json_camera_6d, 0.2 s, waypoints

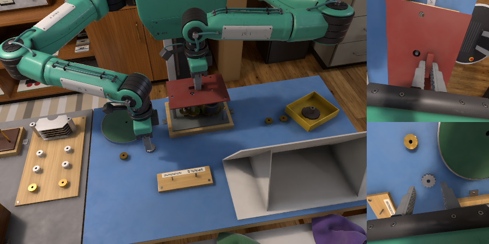R -111 54 929, 6 65 76, -14 -75 65, 48. L 45 -121 949, 7 65 76, -14 -74 65, 12. Base. Camera 784, -7 -65 -76
{"right": {"position": [-0.111, 0.054, 0.929], "rotation": [-0.989, 0.146, -0.040, -0.137, -0.746, 0.652], "gripper": 0.048}, "left": {"position": [0.045, -0.121, 0.949], "rotation": [-0.988, 0.152, -0.038, -0.139, -0.743, 0.654], "gripper": 0.012}, "base": [0.000, 0.000, 0.000]}

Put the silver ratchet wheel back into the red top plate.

{"right": {"position": [-0.110, 0.054, 0.929], "rotation": [-0.989, 0.145, -0.041, -0.136, -0.746, 0.652], "gripper": 0.048}, "left": {"position": [0.044, -0.117, 0.955], "rotation": [-0.988, 0.151, -0.039, -0.139, -0.742, 0.656], "gripper": 0.000}, "base": [0.000, 0.000, 0.000]}
